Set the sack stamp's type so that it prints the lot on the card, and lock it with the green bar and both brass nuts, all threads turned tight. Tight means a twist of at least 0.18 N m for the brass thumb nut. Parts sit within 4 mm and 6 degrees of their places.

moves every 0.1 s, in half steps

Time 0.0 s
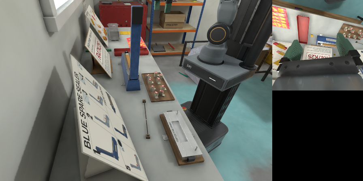C537 R542547522501600500552500415094e611484474

hold
R500504490
R502512474
R503524454500498500500
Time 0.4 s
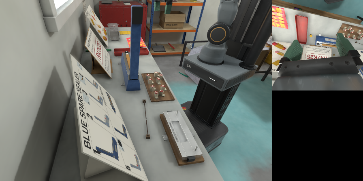C537 R543548520501600500552500415094e612484474

R504534435500496500500
R504540420500496500500
R504544410500494500500
R504548406498492501500
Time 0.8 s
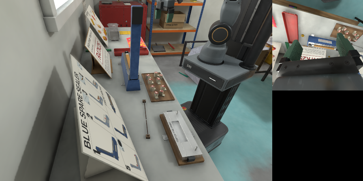C537 R543556503501600501555500417094e617483470

R504548406498492501500
R505548407498494501500
R505546407498494501500
R504548406497492499500
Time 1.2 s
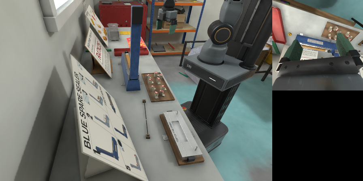C537 R544568480500600500560500420094e621483469

R504548406499492498500
R505548407500492500500
R505546407498492501500
R505546407497492499500
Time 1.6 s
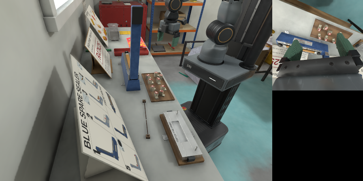C537 R546579460500600501565500424094e617483469

R504548406497492499500
R504548406498492501500
R504548406498492501500
R503546408
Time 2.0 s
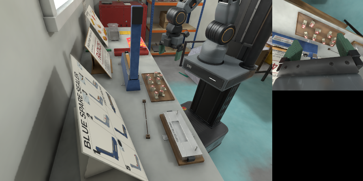C537 R547589440500600501569501428094e608484465

R501542417497496499500
R502536431497496499500
R501526451
R500514471
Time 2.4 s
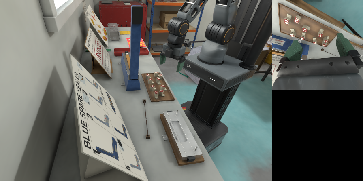C537 R547596427500600500571500429094e599486458

hold
R499500496
hold
hold
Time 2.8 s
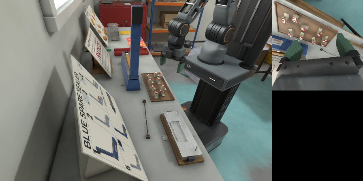C537 R547596426500600500571500429094e599487457

hold
R494500516500492500460
R488500535500484500460
R481502557501468502460
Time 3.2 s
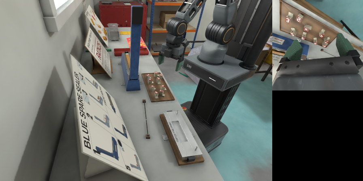C537 R546596429500600500575499434093e599487458

R475508570501454502500
R476532572502440499460
R479556562502432499460
R487572538501436502467
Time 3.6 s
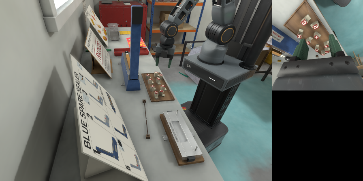C537 R540605445501600499597499476053e592488461

R496576515501448502500
R501562502501466502500
R500540500501484502500
R501520502
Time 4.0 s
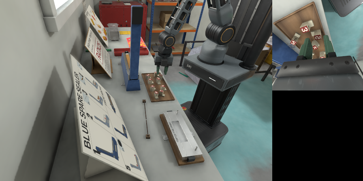C537 R540617446500600500600500498033e582493458

hold
hold
hold
R502508499
R502518499500498500500
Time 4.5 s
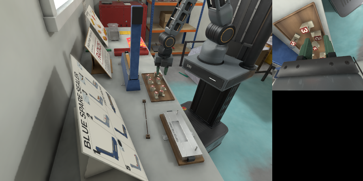C537 R540617446500600500600500497033e581494458

R502522499
R499522498
R500520500
R500516500
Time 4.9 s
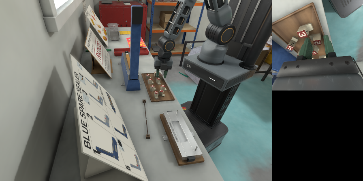C537 R541622445500600500600500498033e577496456

hold
hold
R500500500500500500467
hold
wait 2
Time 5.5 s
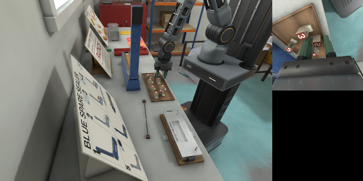C537 R541623445500600500600500498033e576497456

hold
hold
hold
hold
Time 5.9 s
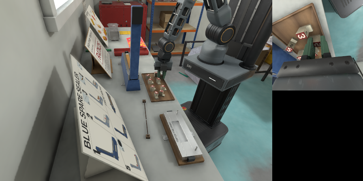C537 R541623445500600500600500498018e576497456

hold
hold
R500480500
R499460496500502500500
R502438482500510500500
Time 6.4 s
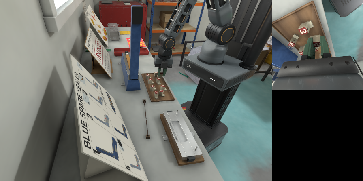C537 R541617445500600500600500497018e580495457

R503432462499522498500
R502448431499542498500
R502474404499562498500
R503492391499574498500
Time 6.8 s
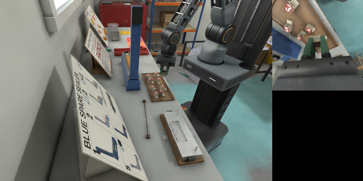C537 R541608428500600500592500462018e588491454

R504498388499582498500
R504500388499590498500
R502502390497596499500
R503502394498596501500
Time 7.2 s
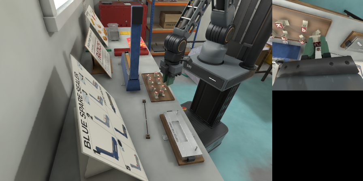C537 R542607407500600500555500417018e586495443

R504502396499596498500
R504504396499596498500
R504502398497596499500
R502502397498596501500
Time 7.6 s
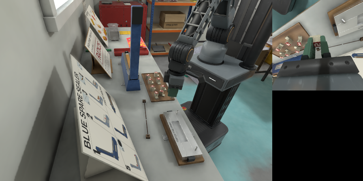C537 R543607382500600500478500403018e585501432

R503502394499596498500
R503502391499596498500
R503502391500592500500
R502502390498584501500
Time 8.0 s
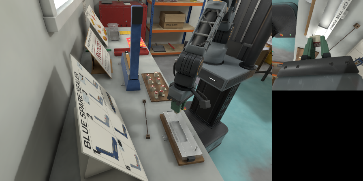C537 R544608359500600501420501440018e584511419

R503504391497576499500
R504506396497566499500
R502514407500552500500
R499526438500532500500
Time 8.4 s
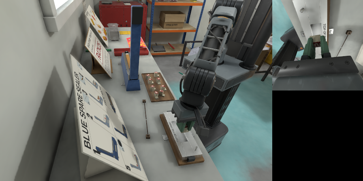C537 R545609339500600501403500478018e584527407

R500532468498514501500
R499522488
hold
hold
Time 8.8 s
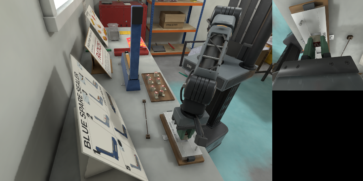C537 R545613335500600500401500484018e583534405

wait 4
R499500503
R498500504
R497502502
R499506498
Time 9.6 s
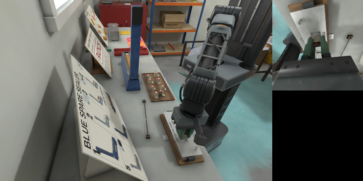C537 R545613336500600500401500484018e583533405

R501510497
R500508500
R500506500
R500506500
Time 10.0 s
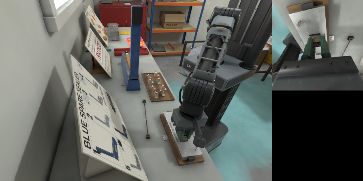C537 R545615335500600500401500484018e583535404

R500506500
R501506497
hold
R501504494
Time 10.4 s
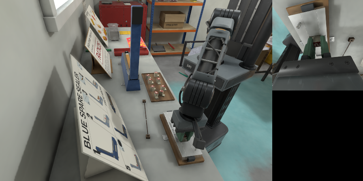C537 R545616335500600500401500484018e583536404

R501502497500502500512
hold
R500500500
hold
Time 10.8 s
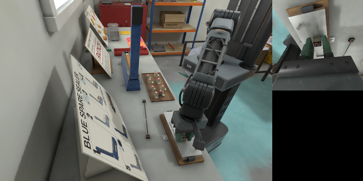C537 R545617335500600500401500485026e583536404

hold
hold
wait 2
R499480503500498500503
R500462510
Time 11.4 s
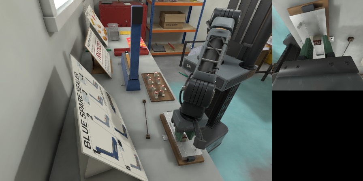C537 R545614335500600500401500484030e583535404

R495458539500498500500
R493468572500494500500
R490478596500492500500
R491490608502490499500
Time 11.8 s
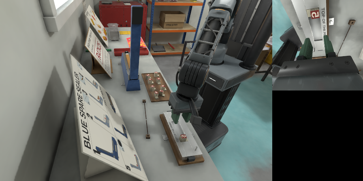C537 R543608351500600500402500479033e584520412

R489500612502488499500
R488502614500486500500
R489500612500484500500
R486498611502484499500
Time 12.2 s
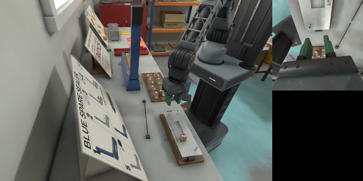C537 R541608375500600499405500469033e583507425

R482500609502484499500
R479500611501484502500
R475500609501484502500
R473500610503484501500
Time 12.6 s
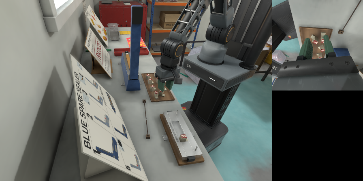C537 R536608399500600499410500457033e583500437

R469500608502484499500
R465500606500484500500
R464500607501486502500
R462500608503486501500
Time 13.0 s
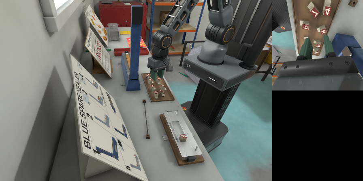C537 R529608423500600499415499447033e580496448

R463500605503486501500
R462504601502488499500
R464516592502490499500
R469528582501492502500
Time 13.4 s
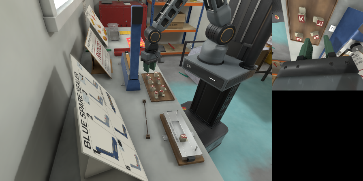C537 R521611444501600499420500440033e576497457

R482536548501494502500
R492536517
R497524502
hold
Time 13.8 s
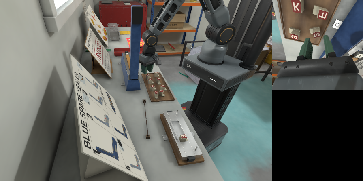C537 R519617448500600500421500438033e571500459

hold
hold
R499510498
R500518500500498500500
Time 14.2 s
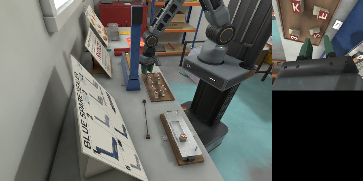C537 R519617448500600500421500438033e570501459

R500522500
R500524500500498500500
R500522500
R497514499
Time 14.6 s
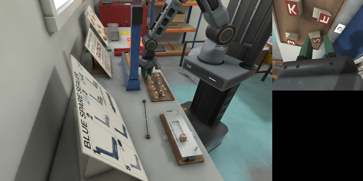C537 R519623448500600500422500437033e567503458

R500506500
hold
R500500500500500500467
hold
hold
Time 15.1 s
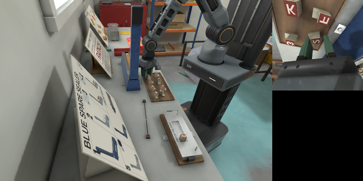C537 R519623448500600500422500437033e567504458

hold
hold
hold
hold
hold
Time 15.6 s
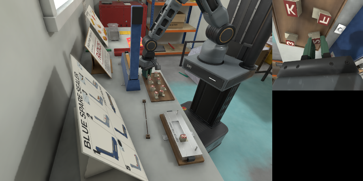C537 R519623448500600500422500437018e567504458

R500482500
R502460499
R503436491500502500500
R505422475500504500500
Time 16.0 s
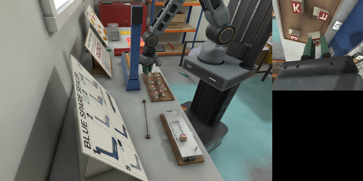C537 R519615447500600500422500438018e572499459

R512438446500506500500
R519462414499510498500
R522484398499512498500
R523494392500514500500
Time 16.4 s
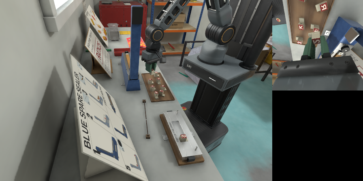C537 R523605431500600500418500443018e579496453

R525500394500516500500
R525502394499516498500
R525502394497516499500
R525502391497518499500
